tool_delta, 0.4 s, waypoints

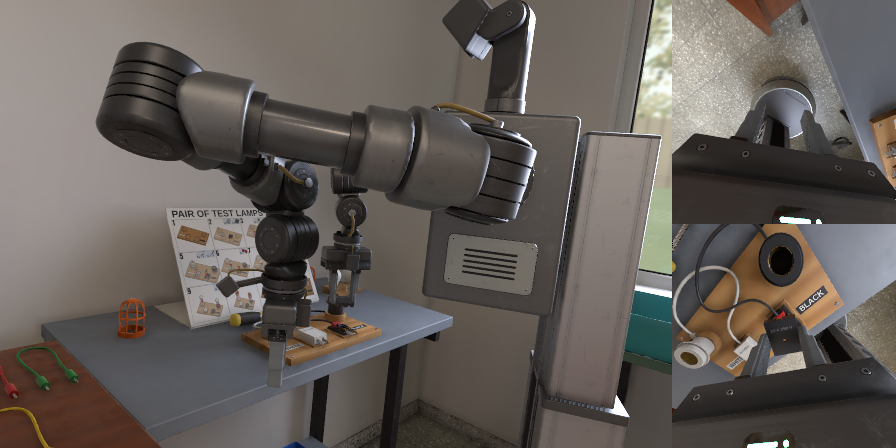R 43 305 1052, 1 100 0, 95 -1 32, 39. L -64 320 675, 0 100 0, -3 0 100, 50. Base. Camera 403, 1 12 99, 100 -9 0

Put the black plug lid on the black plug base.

R494499537501500447490 L500501500501499501500 B500500500
